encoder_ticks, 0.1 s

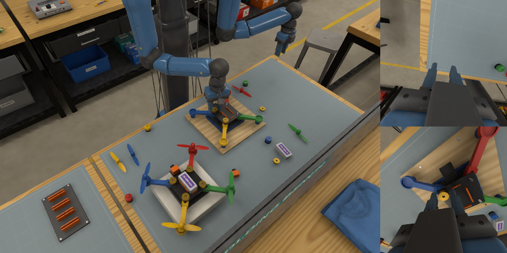R joints -35 -2 110 0 -107 -133, 355 -22 883, 0 0 -100, 20 98 0, 33. L joints 67 -9 121 0 -112 -57, 191 480 910, 0 0 -100, 18 -98 0, 33. Torso joints 748. Base. Camera 984 -478 1720, -55 29 -78, 47 88 0
1649,2020,3295,2049,831,534,33,2814,1944,3428,2048,772,1399,33,748,0,0,2048

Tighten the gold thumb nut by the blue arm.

1649,2020,3295,2049,831,534,17,2813,1944,3428,2048,772,1400,33,748,0,0,2048
